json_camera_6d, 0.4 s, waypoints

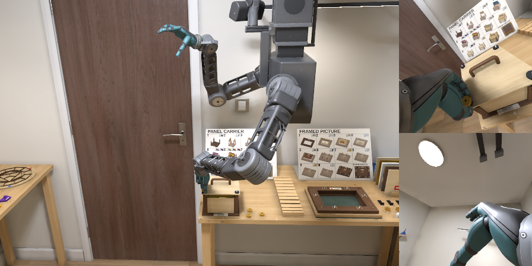R -121 -382 1490, -60 59 -54, -51 -81 -31, 96, tips 15 -12 123, 21 106 124, 4 106 125, -13 107 122. L 24 269 1704, 2 94 35, 11 34 -93, 27, tips 15 -26 124, 24 -68 125, 6 -68 125, -10 -40 66. Base. Camera 992, -3 -94 -35
{"right": {"position": [-0.121, -0.382, 1.490], "rotation": [0.617, -0.089, -0.782, -0.506, -0.806, -0.307], "gripper": 0.096, "thumb": [0.015, -0.012, 0.123], "index": [0.021, 0.106, 0.124], "middle": [0.004, 0.106, 0.125], "ring": [-0.013, 0.107, 0.122]}, "left": {"position": [0.024, 0.269, 1.704], "rotation": [0.994, -0.058, 0.092, 0.106, 0.344, -0.933], "gripper": 0.027, "thumb": [0.015, -0.026, 0.124], "index": [0.024, -0.068, 0.125], "middle": [0.006, -0.068, 0.125], "ring": [-0.010, -0.040, 0.066]}, "base": [0.000, 0.000, 0.000]}

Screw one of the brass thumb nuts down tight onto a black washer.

{"right": {"position": [-0.121, -0.382, 1.490], "rotation": [0.616, -0.089, -0.783, -0.506, -0.806, -0.307], "gripper": 0.096, "thumb": [0.015, -0.012, 0.123], "index": [0.021, 0.106, 0.124], "middle": [0.004, 0.106, 0.125], "ring": [-0.013, 0.107, 0.122]}, "left": {"position": [0.025, 0.269, 1.705], "rotation": [0.673, -0.270, 0.689, 0.739, 0.223, -0.635], "gripper": 0.027, "thumb": [0.016, -0.027, 0.124], "index": [0.024, -0.068, 0.125], "middle": [0.006, -0.068, 0.125], "ring": [-0.010, -0.040, 0.065]}, "base": [0.000, 0.000, 0.000]}
